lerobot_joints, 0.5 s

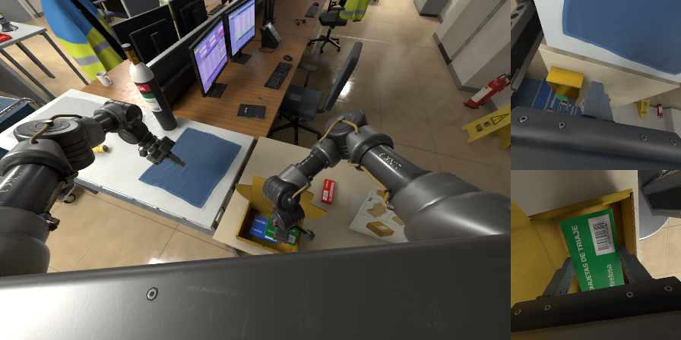R joints 71 6 -124 122 -72 -34 140, 275 -120 118, 1 -4 -100, -92 39 -2, 69. L joints 75 28 -104 39 -72 46 -8, 569 282 193, -23 -60 -77, 94 -35 0, 0. Torso joints 930. Base. Head -4 57. Camera 119 -5 812, 54 -4 -84, -8 -100 0
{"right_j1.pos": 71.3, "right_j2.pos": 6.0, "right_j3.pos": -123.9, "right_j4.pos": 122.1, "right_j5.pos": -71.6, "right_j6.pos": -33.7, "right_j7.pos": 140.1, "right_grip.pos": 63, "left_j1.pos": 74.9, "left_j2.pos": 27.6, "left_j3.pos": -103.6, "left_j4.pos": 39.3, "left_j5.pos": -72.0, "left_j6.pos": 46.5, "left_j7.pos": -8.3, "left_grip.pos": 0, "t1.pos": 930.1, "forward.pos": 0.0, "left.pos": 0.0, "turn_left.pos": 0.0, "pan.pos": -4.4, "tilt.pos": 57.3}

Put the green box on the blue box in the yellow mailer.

{"right_j1.pos": 72.3, "right_j2.pos": -0.2, "right_j3.pos": -120.9, "right_j4.pos": 113.5, "right_j5.pos": -72.4, "right_j6.pos": -27.4, "right_j7.pos": 138.3, "right_grip.pos": 54, "left_j1.pos": 75.0, "left_j2.pos": 27.6, "left_j3.pos": -103.6, "left_j4.pos": 39.3, "left_j5.pos": -72.1, "left_j6.pos": 46.5, "left_j7.pos": -8.3, "left_grip.pos": 0, "t1.pos": 929.6, "forward.pos": 0.1, "left.pos": 0.0, "turn_left.pos": 0.0, "pan.pos": -4.4, "tilt.pos": 57.3}
